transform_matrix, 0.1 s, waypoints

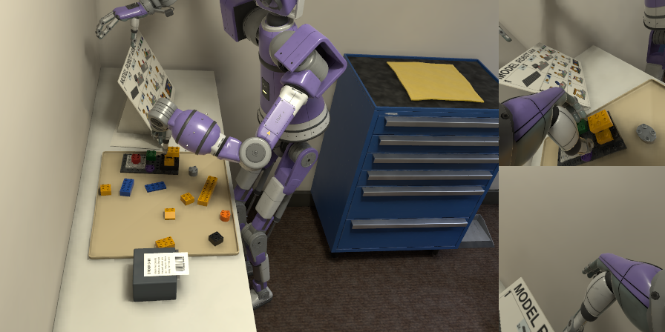R 476 -274 1206, 39 0 -92, 92 0 39, 96, tips 15 -12 123, 21 106 124, 4 106 125, -13 107 122. L 420 22 963, 0 0 -100, 25 97 0, 41, tips 15 -19 124, 24 -75 125, 7 -74 125, -10 -40 66. Base. Camera 905 1318 1990, -42 -66 -62, -88 46 11
right matrix: 0.000 0.919 0.393 0.476 1.000 -0.002 0.005 -0.274 0.005 0.393 -0.919 1.206; gripper: 0.096; thumb: 0.015 -0.012 0.123; index: 0.021 0.106 0.124; middle: 0.004 0.106 0.125; ring: -0.013 0.107 0.122
left matrix: -0.968 0.249 0.003 0.420 0.249 0.968 0.000 0.022 -0.003 0.000 -1.000 0.963; gripper: 0.041; thumb: 0.015 -0.019 0.124; index: 0.024 -0.075 0.125; middle: 0.007 -0.074 0.125; ring: -0.010 -0.040 0.066
base: 0.000 0.000 0.000

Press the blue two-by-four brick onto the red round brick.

right matrix: 0.000 0.925 0.381 0.475 1.000 0.001 -0.002 -0.275 -0.002 0.381 -0.925 1.206
left matrix: -0.996 0.094 0.003 0.437 0.094 0.996 0.000 0.030 -0.003 0.001 -1.000 0.959; thumb: 0.015 -0.018 0.124; ring: -0.010 -0.041 0.065
